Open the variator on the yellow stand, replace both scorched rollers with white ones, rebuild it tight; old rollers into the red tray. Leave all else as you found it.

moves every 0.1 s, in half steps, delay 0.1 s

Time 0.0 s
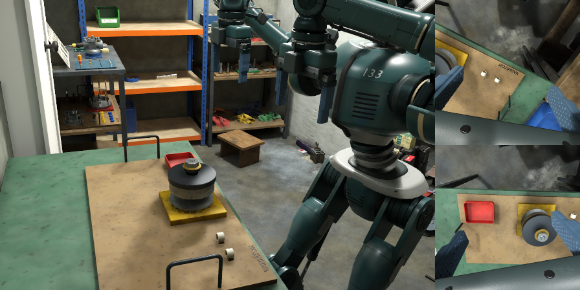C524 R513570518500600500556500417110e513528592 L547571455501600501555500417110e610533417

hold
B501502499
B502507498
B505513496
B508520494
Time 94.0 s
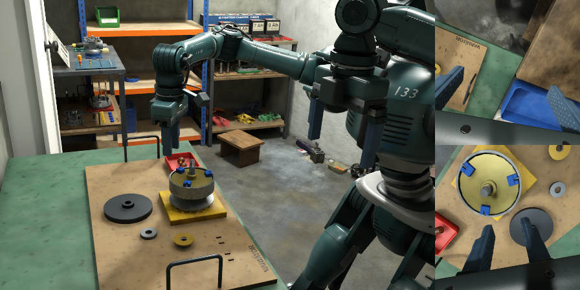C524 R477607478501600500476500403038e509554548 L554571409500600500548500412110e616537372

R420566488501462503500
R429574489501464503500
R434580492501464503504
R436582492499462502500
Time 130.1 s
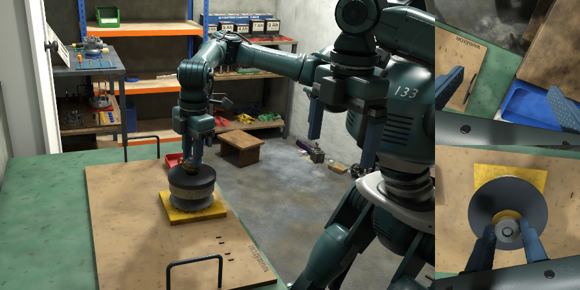C524 R492614481499600500557500418031e510558554 L554571409500600500548500412110e616537372

R500500500498616499500e502490501
R500500500498616499500
R500500500499616502500
R501500498499616502500
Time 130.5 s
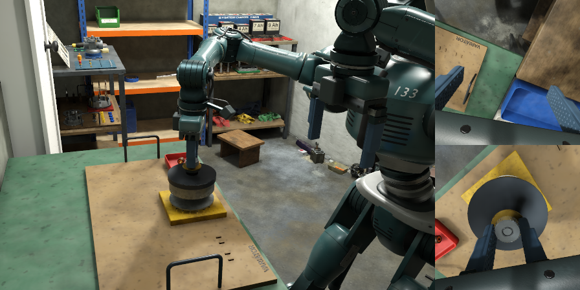C524 R492614481500600500472500404031e510556554 L554571409500600500548500412110e616537372

R501500498497616501500e503488499
R501500498497616501500
R500500500497616501500
R500500500497616501500
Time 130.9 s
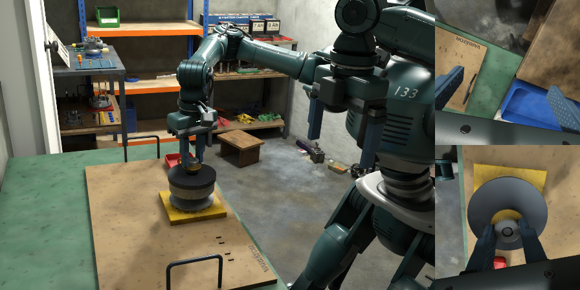C524 R492614481500600500410500457030e510554554 L554571409500600500548500412110e616537372

R500500500499616502500e503488499
R500500500500616500500
R500500500500618500500
R500500500500616500500e503486497
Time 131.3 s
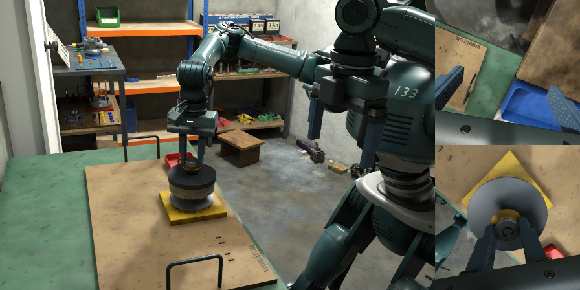C524 R492615481500600500404500528030e511553554 L554571409500600500548500412110e616537372

R501500498499616502500
R501500498499616502500
R500500500500616500500
R500500500498616499500e503486497
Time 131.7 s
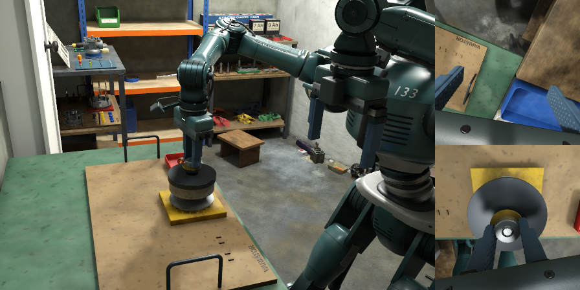C524 R492615481499600500456500590030e511550553 L554571409500600500548500412110e616537372

R500500500498616499500
R500500500498616499500
R501500498497616501500
R501500498499616502500e506484496
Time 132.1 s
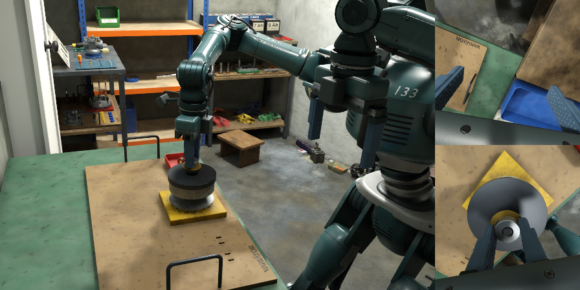C524 R492615481500600500538500593030e512548553 L554571409500600500548500412110e616537372

R501500498499616502500
R500500500498616499500
R500500500497608501500
R500500500499570502500
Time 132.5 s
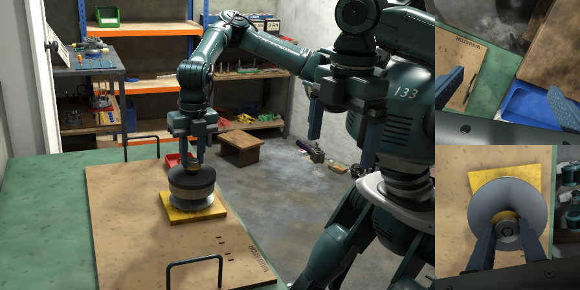C524 R492615481500600500594500534030e513545552 L554571409500600500548500412110e616537372

R500500500500528500500
hold
hold
R500500500500454500510e500500500
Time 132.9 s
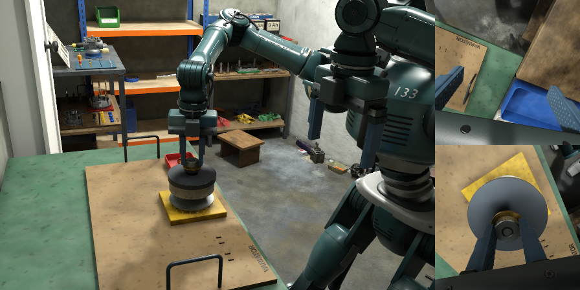C524 R492615481500600500600500503030e513544552 L554571409500600500548500412110e616537372

R500500500500408500508
R500500500500386500500
R500500500502386501500
R500500500502386501500
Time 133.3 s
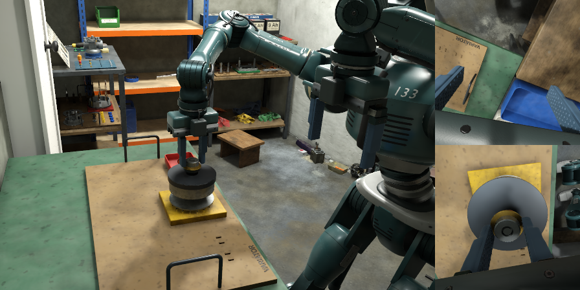C524 R492615481500600500585500553038e513546553 L554571409500600500548500412110e616537372

R500500500500386500500e497510503
R500500500500386500500
R500500500500386500500
R500502500502386501500
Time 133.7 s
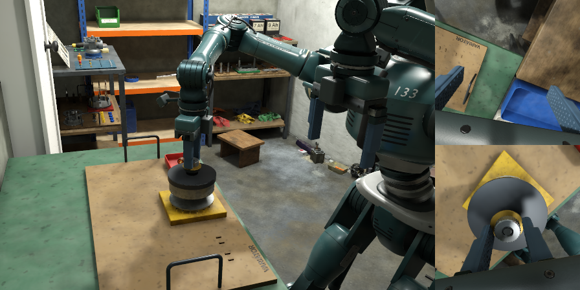C524 R492614481500600500519500598038e512549553 L554571409500600500548500412110e616537372

R500500500500386500500
R500500500500386500500e499504502
R500500500500386500500
R501500498502386501500
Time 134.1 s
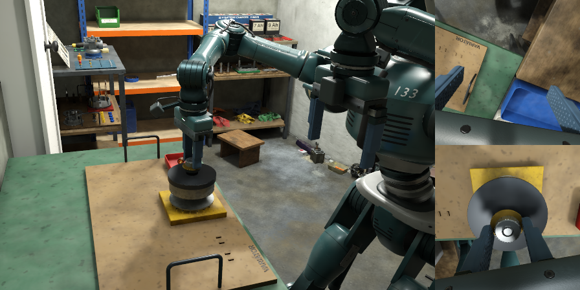C524 R492615481500600500441500581038e511551554 L554571409500600500548500412110e616537372

R500500500502386501500
R500500500500386500500
R500500500500386500500
R500502500500386500500e499506502
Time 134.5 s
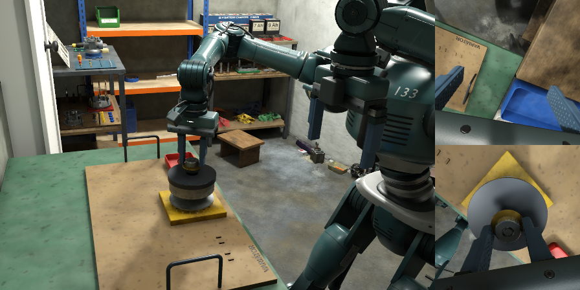C524 R492615481499600500401499512038e511554554 L554571409500600500548500412110e616537372

R500500500501386498500
R500500500502386501500
R500500500502386501500
R500500500500386500500e499506502
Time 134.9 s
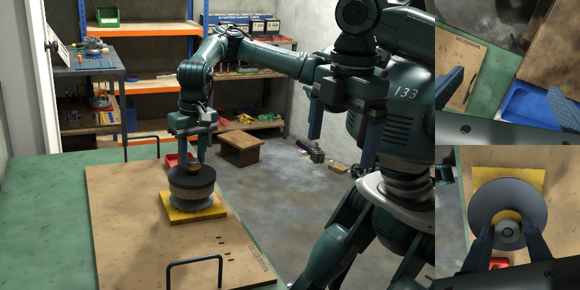C524 R492615481499600500424500435038e510555554 L554571409500600500548500412110e616537372

R499500502501386498500
R500500500500386500500
R500500500502386501500
R500500500502384501500e499504502
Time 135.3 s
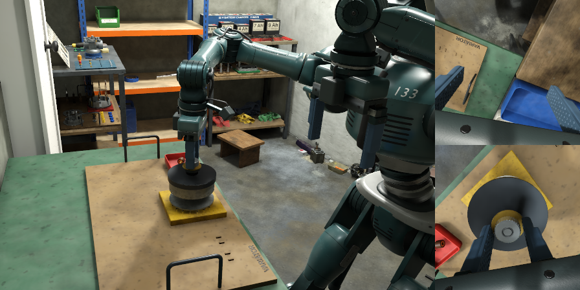C524 R492615481500600500495500400038e510557555 L554571409500600500548500412110e616537372

R500500500500384500500
R500500500500386500500
R500502500502402501462
R500500500502478501500
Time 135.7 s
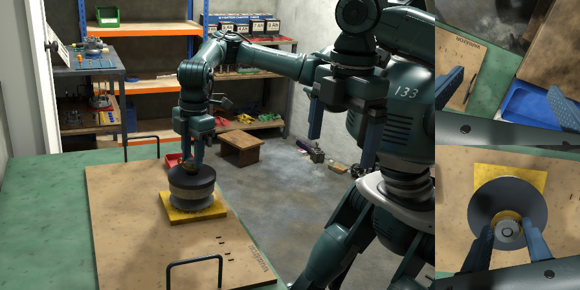C524 R492615481500600500570500429038e510559555 L554571409500600500548500412110e616537372

R500500500500562500500e502488496
R500500500498606499500
R500500500498616499500
R500500500498616499500
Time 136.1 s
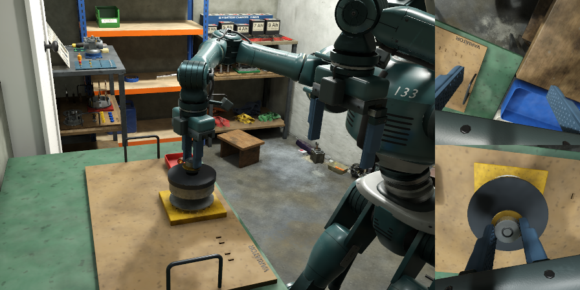C524 R492615481499600500553501415031e510558554 L554571409500600500548500412110e616537372

R500500500498616499500
R500500500498616499500e503486499
R500500500497616501500
R500500500497618501500
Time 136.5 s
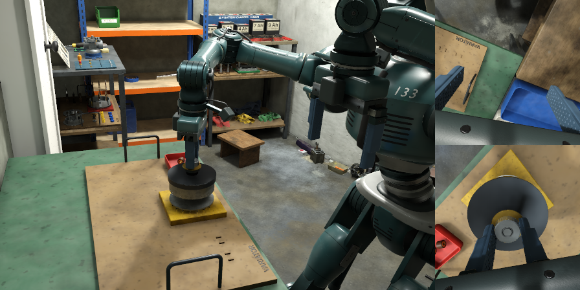C524 R492615481500600501473501404031e510557554 L554571409500600500548500412110e616537372

R500500500497618501500
R500500500497616501500
R500500500497616501500e504488502
R500500500497616501500
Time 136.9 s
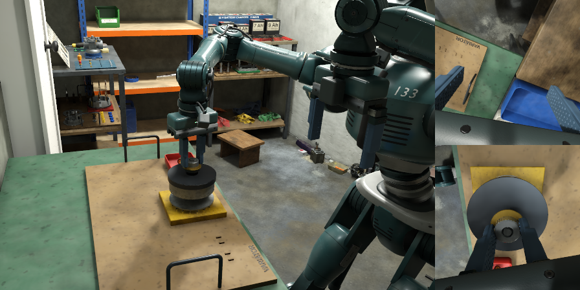C524 R492615481500600501411500455031e510555554 L554571409500600500548500412110e616537372

R500498500499616502500
R500498500499616502500
R500498500499616502500e503486499
R500498500499616502500
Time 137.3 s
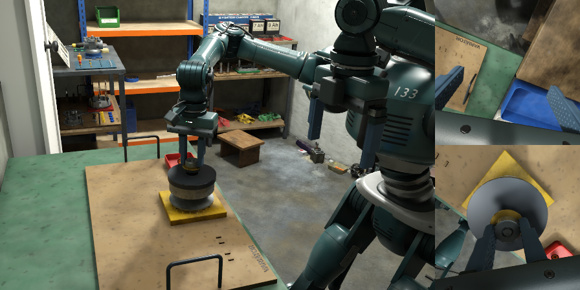C524 R492615481500600500407500536031e511553554 L554571409500600500548500412110e616537372

R500498500499616502500
R500498500500616500500
R500498500500616500500e504484495
R500498500500616500500
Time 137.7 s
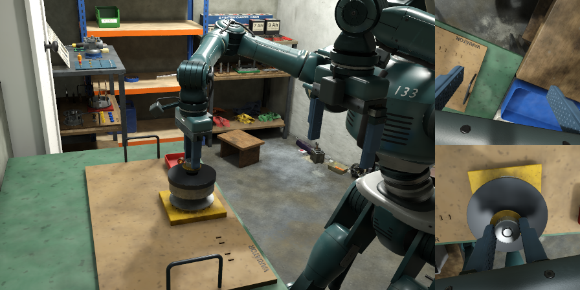C524 R492615481500600500464500593031e511551554 L554571409500600500548500412110e616537372

R500498500500618500500
R500498500500618500500
R500498500500618500500e506482496
R500498500497616501500
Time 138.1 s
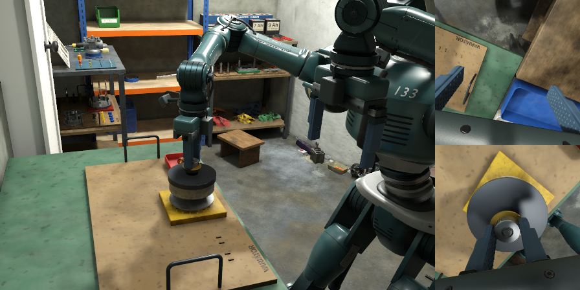C524 R492615481500600500546500589031e512548553 L554571409500600500548500412110e616537372

R500498500497608501500
R500498500500570500500
R500498500500528500500
hold
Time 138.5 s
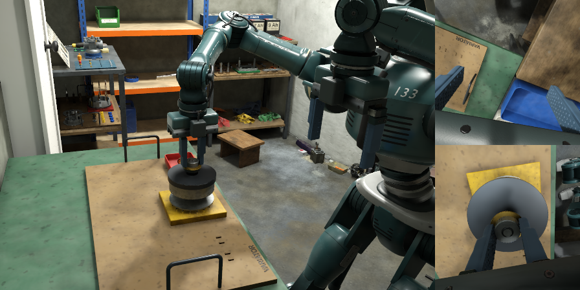C524 R492615481500600500593500538031e513546552 L554571409500600500548500412110e616537372

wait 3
R500496500
hold
hold
R500496500500456500510
R500496500500414500507
R500496500500394500500e498508506
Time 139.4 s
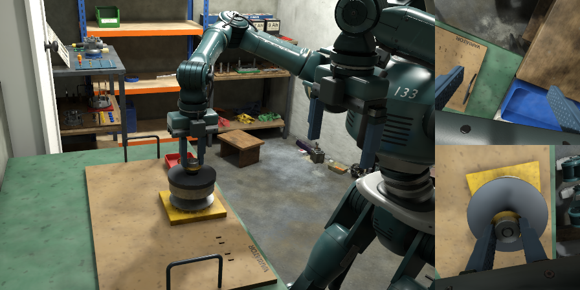C524 R492615481500600500589500545031e513546552 L554571409500600500548500412110e616537372

R502502501502394501500
R502502501502392501500
R500502500500392500500
R499500502500392500500
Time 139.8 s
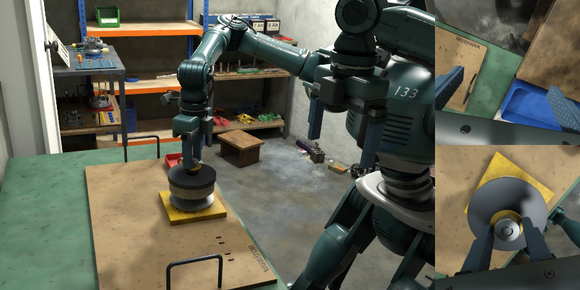C524 R492614481499600500523500597038e512549553 L554571409500600500548500412110e616537372

R499500502500392500500e497508501
R500500500502392501500
R501502498502392501500
R500502500500392500500
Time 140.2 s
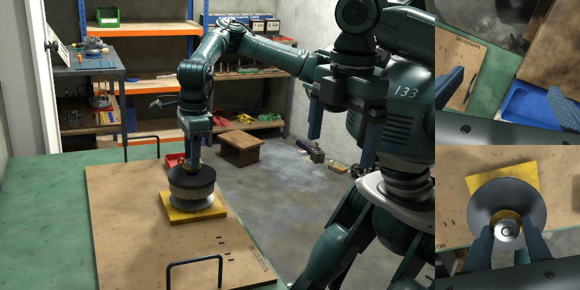C524 R492614481499600500457500590038e511551554 L554571409500600500548500412110e616537372

R500500500501392498500
R500500500500392500500e499506502
R500500500500392500500
R500500500502394501500
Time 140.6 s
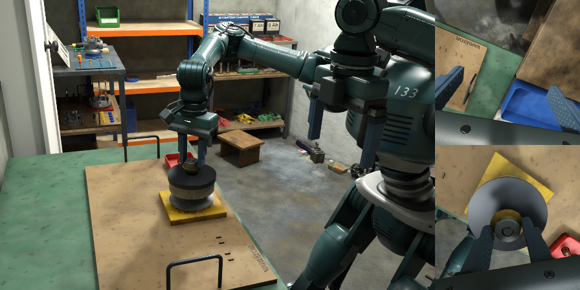C524 R492615481500600500403500524038e511554554 L554571409500600500548500412110e616537372

R500500500502392501500
R500500500500392500500e499506502
R500500500500392500500
R500500500500394500500
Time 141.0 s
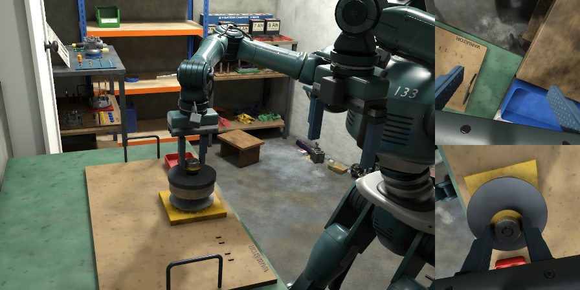C524 R492615481499600500409500458038e510555554 L554571409500600500548500412110e616537372

R502500501503392499500
R500500500502392501500e498506499
R500500500500392500500
R500500500500392500500
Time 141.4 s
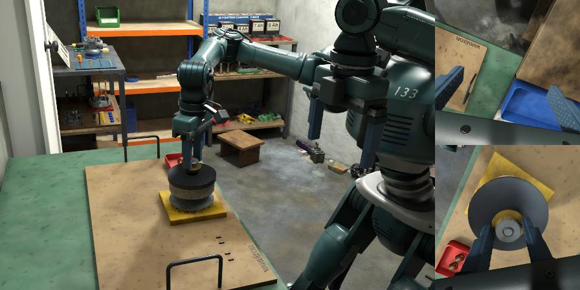C524 R492615481499600500465500406038e510557554 L554571409500600500548500412110e616537372

R500500500503392499500e500502500
R500500500502392501500
R500500500500392500500
R500500500500392500500
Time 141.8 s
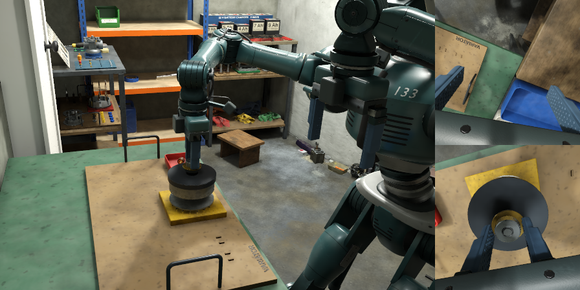C524 R492615481499600500541500409038e510558554 L554571409500600500548500412110e616537372

R500500500500406500462
R500500500500482500500e501494498
R500500500500562500500
R500500500500606500500
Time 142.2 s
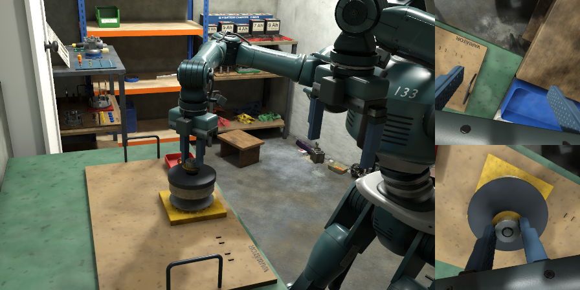C524 R492615481499600500577500436031e510558555 L554571409500600500548500412110e616537372

R500500500500614500500
R500500500500614500500
R500500500500614500500e502490501
R500500500498614499500
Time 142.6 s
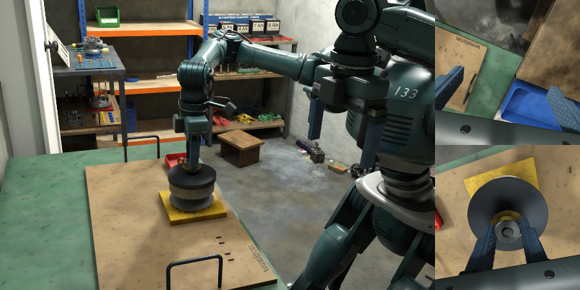C524 R492615481499600500517500401031e510558555 L554571409500600500548500412110e616537372

R500500500498614499500
R500500500498616499500e503488499
R500500500497614501500
R500500500499614502500
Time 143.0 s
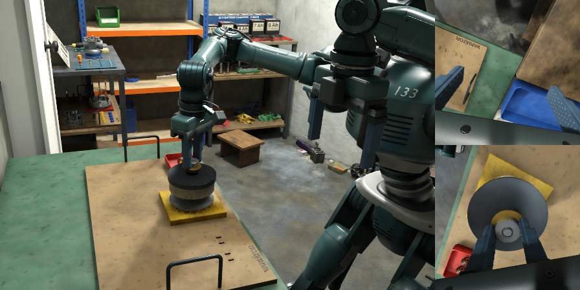C524 R492615481500600500439500421031e510556554 L554571409500600500548500412110e616537372

R499500502499616502500
R499500502499614502500
R499500502499614502500e504488502
R501500503499614502500
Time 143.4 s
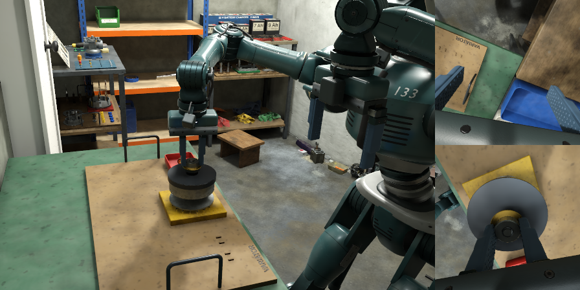C524 R492615481500600500400500491031e510555554 L554571409500600500548500412110e616537372

R502500501499614502500
R502500501499614502500
R502500501500614500500e503484497
R502500501500614500500
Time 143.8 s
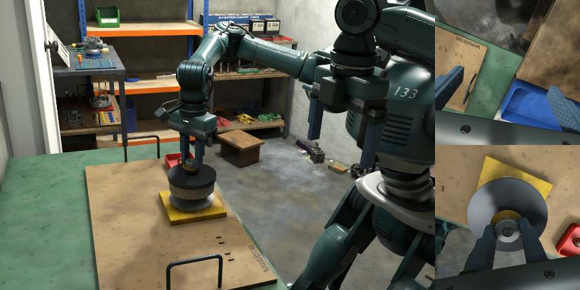C524 R492615481500600500425500567031e511553554 L554571409500600500548500412110e616537372

R502500501500614500500
R502500501500614500500
R502500501500616500500
R500500500500616500500e505484498
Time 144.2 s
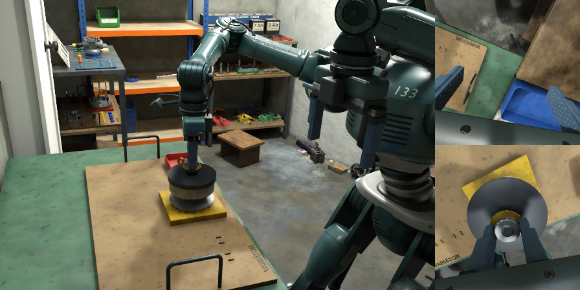C524 R492615481500600500498500600031e511550553 L554571409500600500548500412110e616537372

R500500500498616499500
R499500502498618499500
R499498502498618499500
R499498502500616500500e506480496
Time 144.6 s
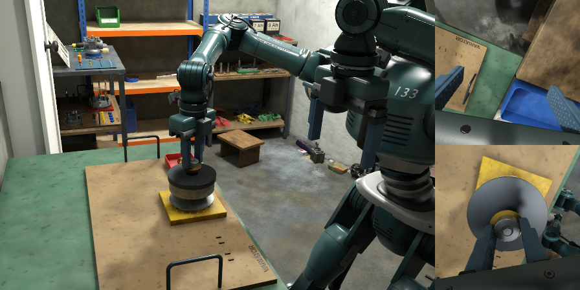C524 R492615481500600500579500562031e512547553 L554571409500600500548500412110e616537372

R499500502500610500500
R500500500499570502500
R500500500499528502500
hold
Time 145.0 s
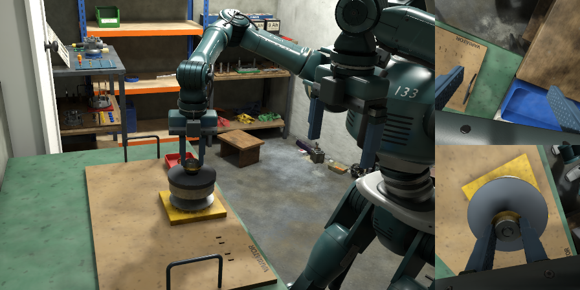C524 R492615481500600500600500508031e513544552 L554571409500600500548500412110e616537372

R500500500500504500500
R500500500500504500513
hold
hold
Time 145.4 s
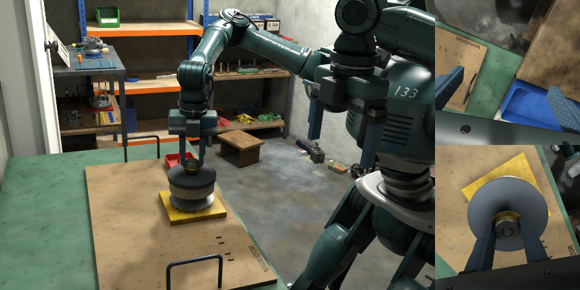C524 R492615481500600500600500505037e513544552 L554571409500600500548500412110e616537372

hold
R500494500500500500511
R502472501
R506448502500496500513
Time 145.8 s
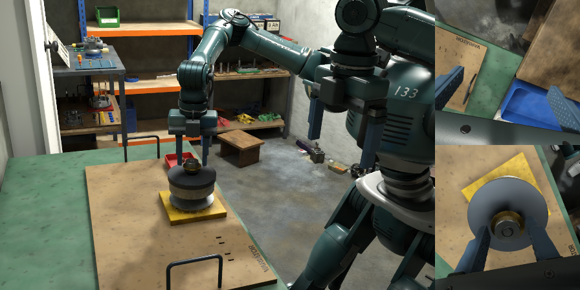C524 R492615481500600500600500505053e513544552 L554571409500600500548500412110e616537372

R518436510500490500500
R532438518500482500509
R544444525500476500500
R548452529501472498507
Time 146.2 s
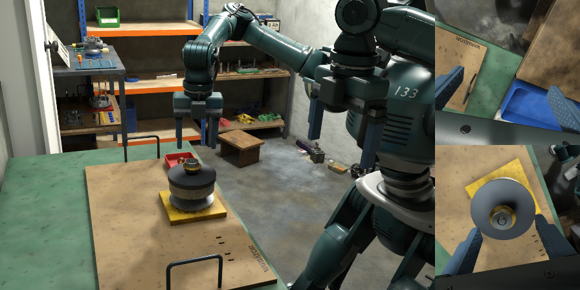C524 R495603483499600500599501512073e516540556 L554571409500600500548500412110e616537372

R550456530501470498500
R548460529500470500500
R531474520500482500500
R512492507
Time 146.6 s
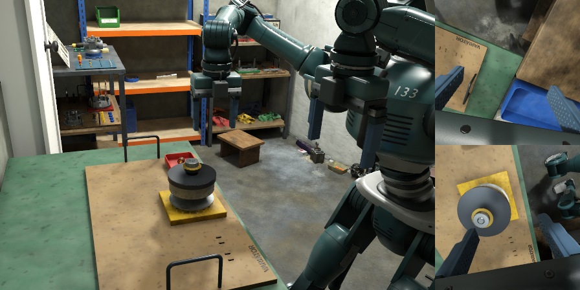C524 R506593489499600500595501532080e520538564 L554571409500600500548500412110e616537372

hold
hold
hold
hold
